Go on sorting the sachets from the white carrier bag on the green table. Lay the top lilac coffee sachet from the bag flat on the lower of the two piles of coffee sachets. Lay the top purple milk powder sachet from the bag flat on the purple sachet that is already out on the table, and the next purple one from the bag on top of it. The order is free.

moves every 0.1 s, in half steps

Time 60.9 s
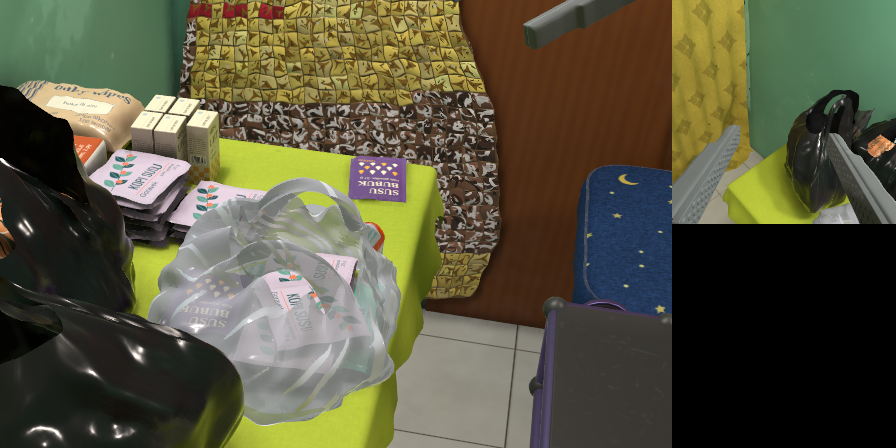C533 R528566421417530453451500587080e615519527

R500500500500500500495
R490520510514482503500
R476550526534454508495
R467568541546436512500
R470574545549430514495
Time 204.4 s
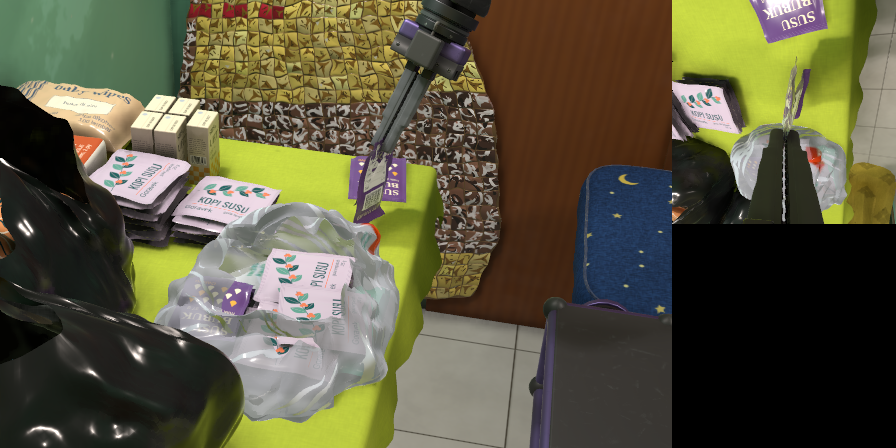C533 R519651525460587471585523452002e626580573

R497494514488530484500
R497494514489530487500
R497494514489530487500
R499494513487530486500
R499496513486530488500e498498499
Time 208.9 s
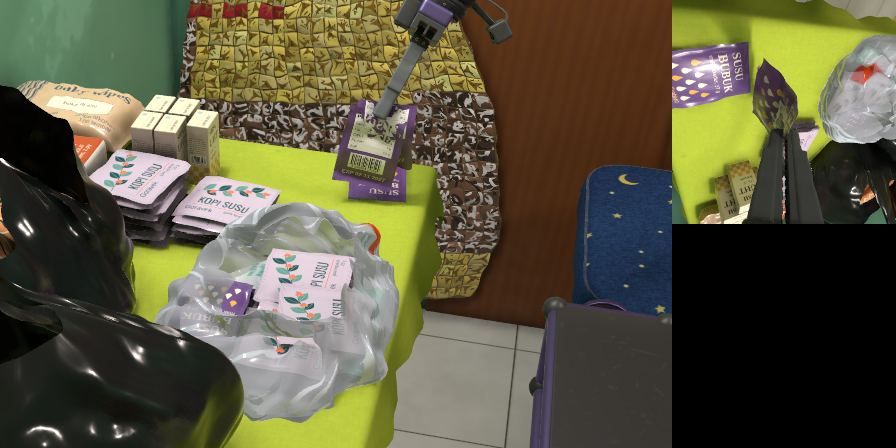C533 R519649540455580460495453412002e634580574

hold
hold
hold
hold
hold
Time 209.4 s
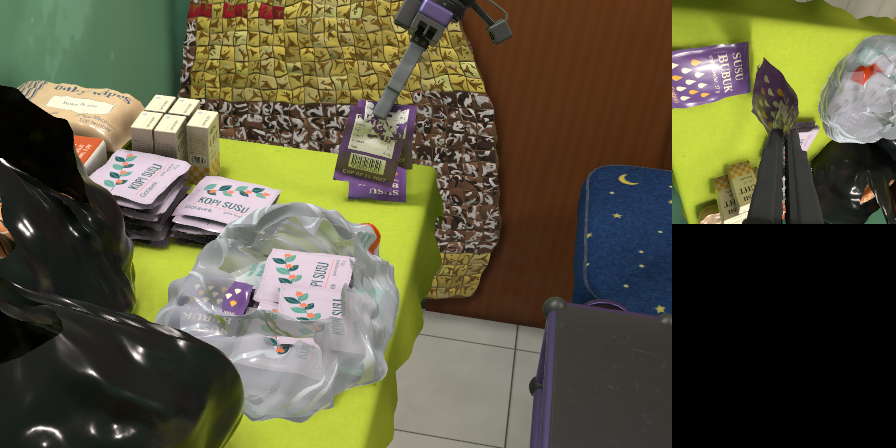C533 R519649540455580460495453412002e634580574

hold
hold
hold
hold
hold
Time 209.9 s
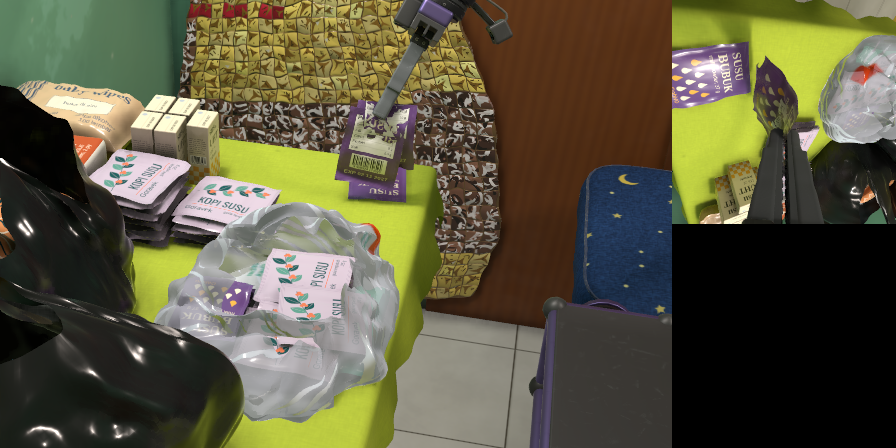C533 R519649540455580460495453412002e634580574

hold
hold
hold
hold
hold
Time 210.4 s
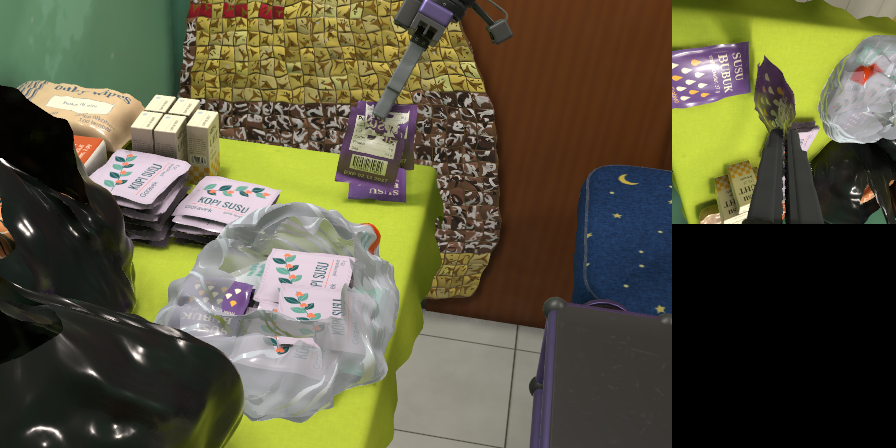C533 R519649540455580460495453412002e634580574

hold
hold
hold
hold
hold
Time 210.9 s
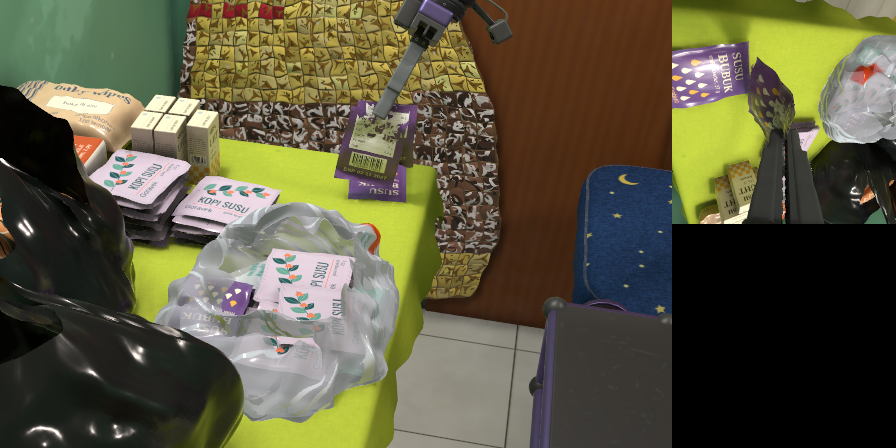C533 R519649540455580460495453412002e634580574

hold
hold
hold
hold
hold
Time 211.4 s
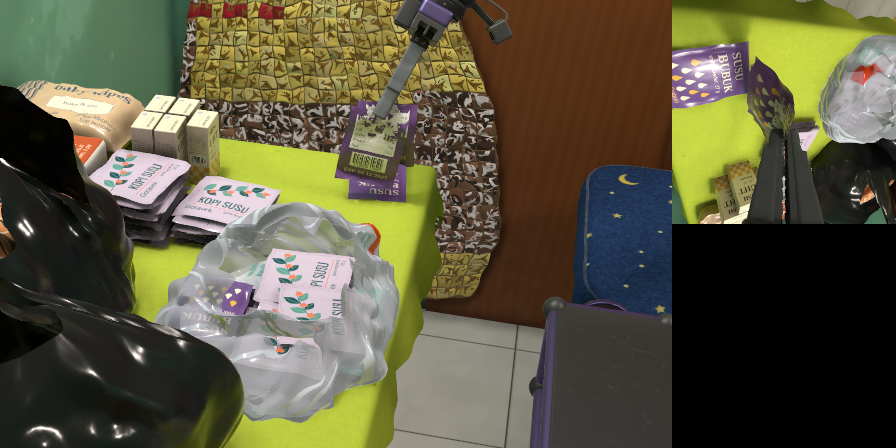C533 R519649540455580460495453412002e634580574

hold
hold
hold
hold
hold
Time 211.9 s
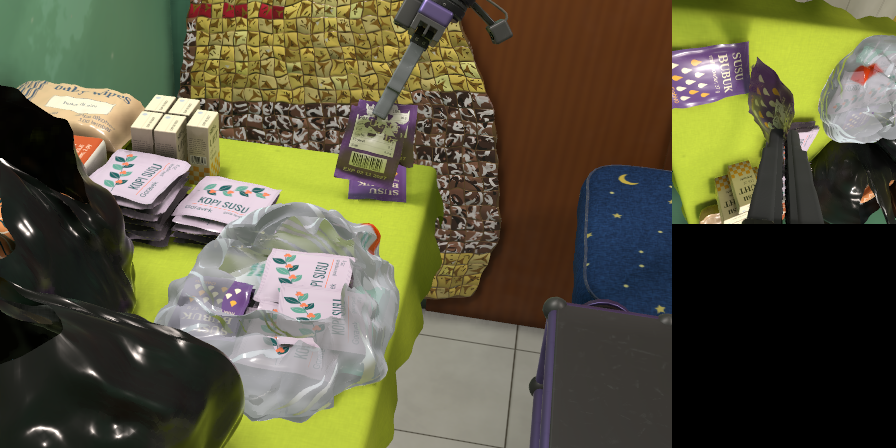C533 R519649540455580460495453412002e634580574

R498500478497494489500
R498502460495488481500
R496510454495490485500e459506495
R499516465e484516500
R500524479496500500500e496522502
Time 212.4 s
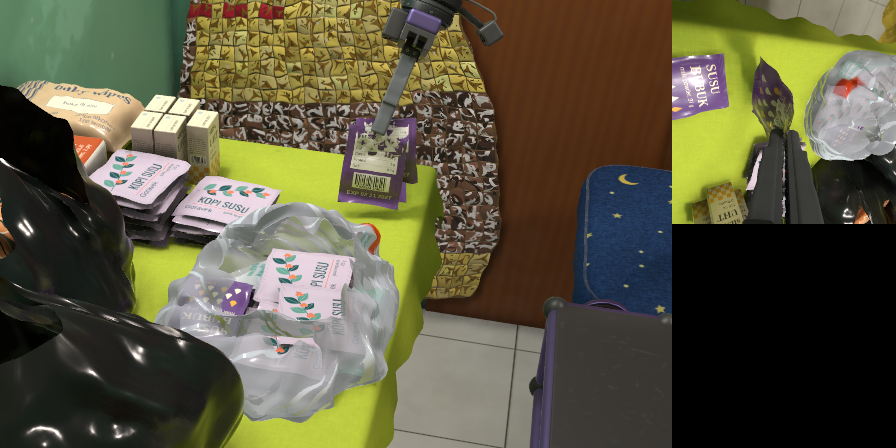C533 R519651531465582455496451413002e626581573

R500526496495500501500e501522503
R501524514493500501500
R502522529491500500500
R503520536488500500500
R502520538487500502500
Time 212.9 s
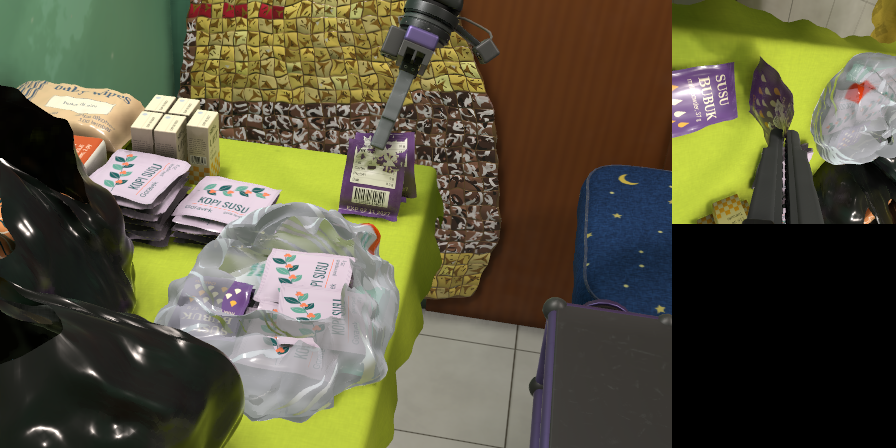C533 R519657536465578449496444417002e627590574

R501518535487500502500
R502516533486500501500
R503514536484502500500
R502514540484502500500e499546497
R501514539483500502500
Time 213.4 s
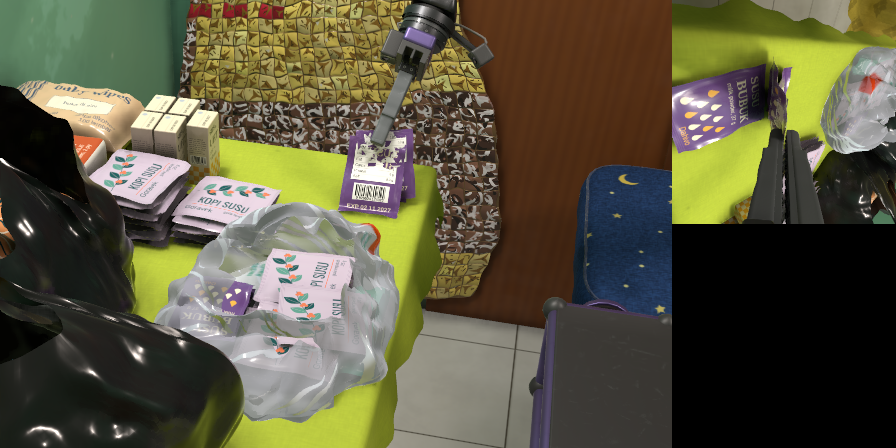C533 R519661546464570438496433426002e628602574

R502518538481500501500
R502520538481500501500
R502524538478500502500
R501528535478500502500
R502530529478500502500
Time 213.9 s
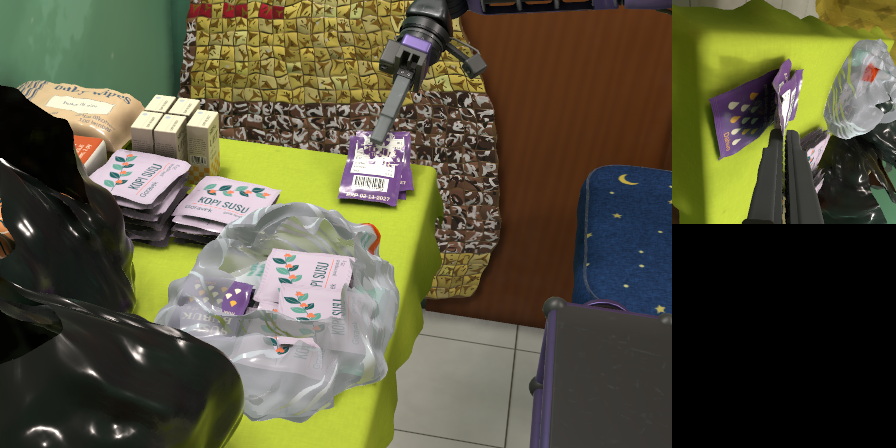C533 R520667556464556425497419441002e623613571

R503526523481500501500
R501524519486500501500
R499520513488500500500
R500516509491500500500
R500508504
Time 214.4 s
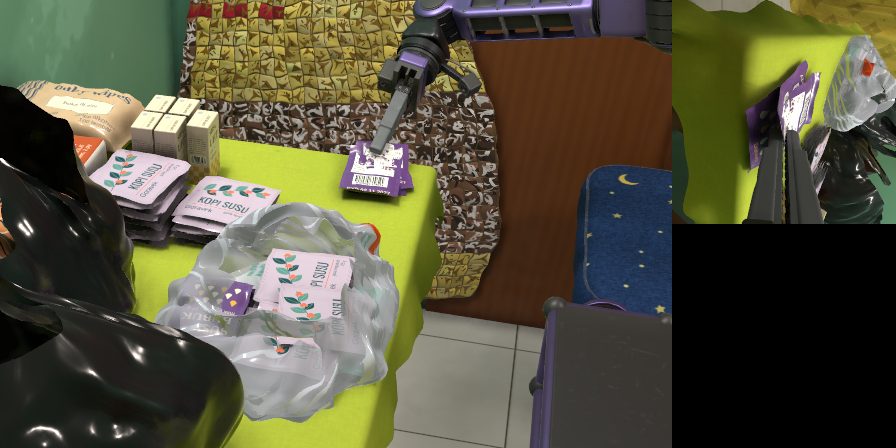C533 R520673560463545418498412453002e615621567

hold
hold
hold
R500502500
hold
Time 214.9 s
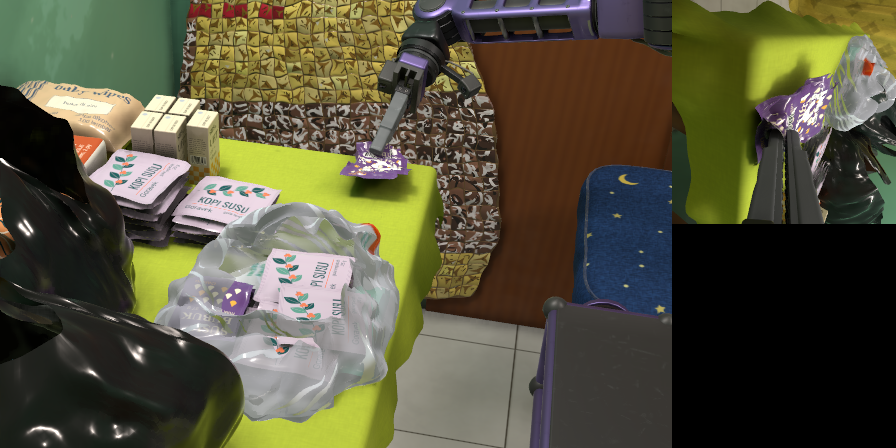C533 R520674561463545418498412453002e614621567

hold
hold
hold
hold
hold
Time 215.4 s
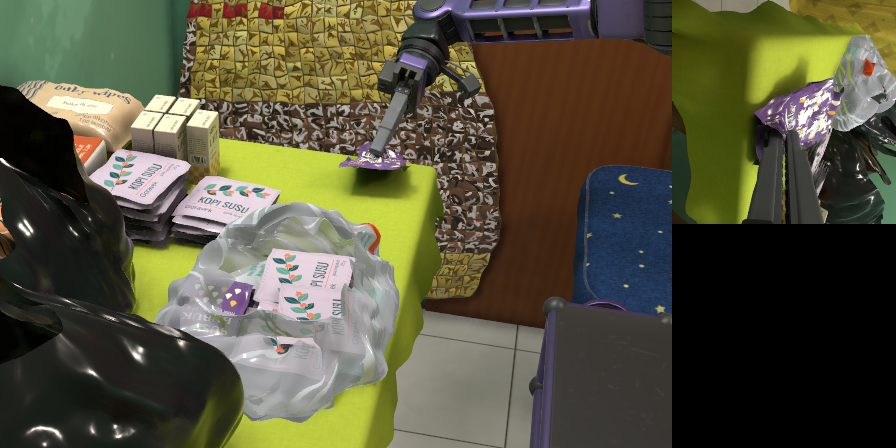C533 R520674561463545418498412453002e614621567

hold
hold
hold
hold
hold
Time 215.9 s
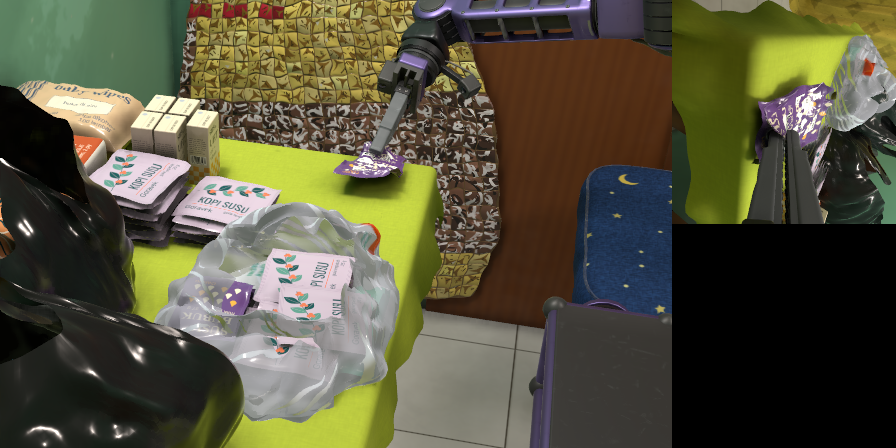C533 R520674561463545418498412453002e614621567

hold
hold
hold
hold
hold
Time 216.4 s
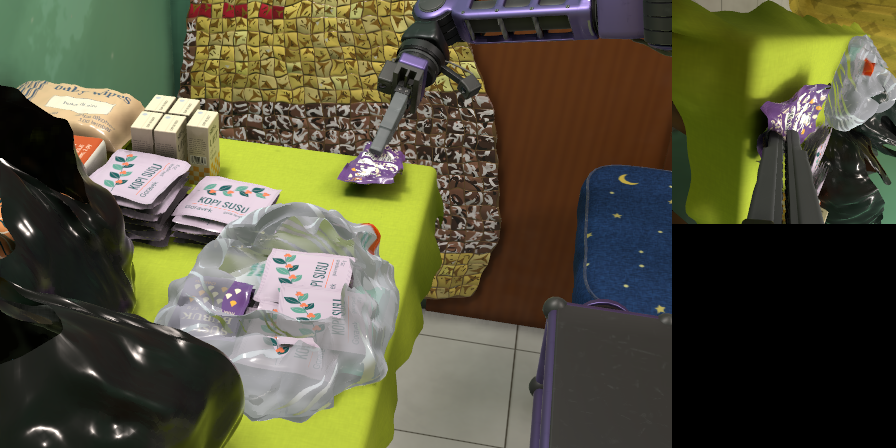C533 R520674561463545418498412453002e614621567

hold
hold
hold
hold
hold
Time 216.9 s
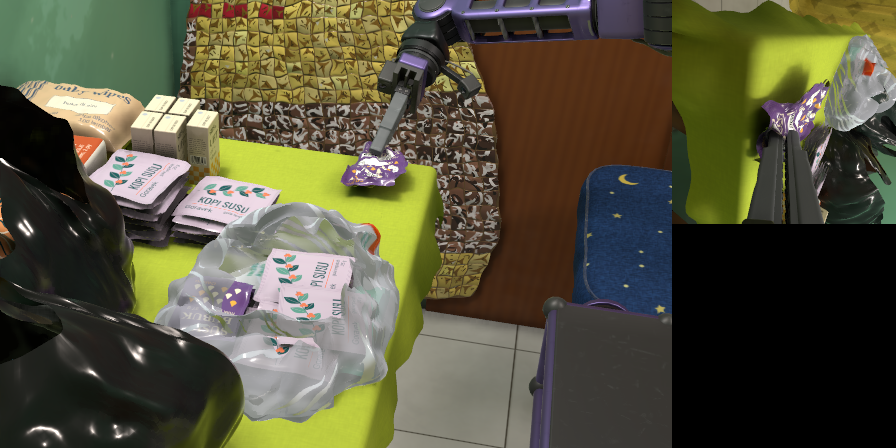C533 R520674561463545418498412453002e614621567

hold
hold
hold
hold
hold
